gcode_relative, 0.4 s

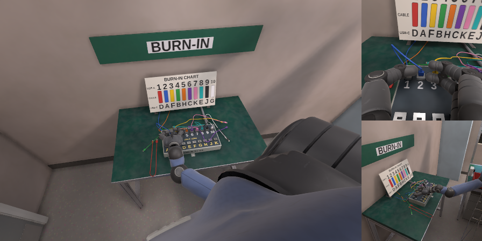R 666 -355 94, 81 -38 -45, -44 -90 -2, 19, tips 0 -20 159, 15 23 160, -15 20 160. Base. Head -35 50. Camera 115 -51 952, 53 -36 -77, -57 -82 0

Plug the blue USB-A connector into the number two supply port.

G91 G1 X6.9 Y3.7 Z12.6 A-7.9 B-4.6 C-4.7 S16.8
M100 (index) 0.0 -4.7 0.1
M100 (middle) 0.0 -1.0 0.6
